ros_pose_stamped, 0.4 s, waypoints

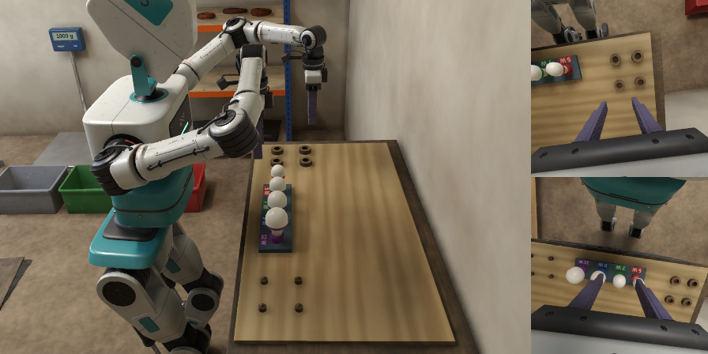R 347 32 228, 0 0 -100, -6 100 0, 74. L 488 306 194, -1 1 -100, -6 100 1, 57. Base. Camera 518 -1183 900, -11 84 -53, 99 10 -4
right_pose: {position: {x: 0.3466, y: 0.0325, z: 0.2281}, orientation: {x: -0.032, y: 0.999, z: -0.002, w: 0.002}}
right_gripper: {position: 0.0743}
left_pose: {position: {x: 0.4878, y: 0.3060, z: 0.1940}, orientation: {x: 0.031, y: -1.000, z: -0.003, w: 0.007}}
left_gripper: {position: 0.0571}
base: {forward: 0.0000, left: 0.0000, turn_left: 0.000}

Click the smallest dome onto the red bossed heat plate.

finished: true
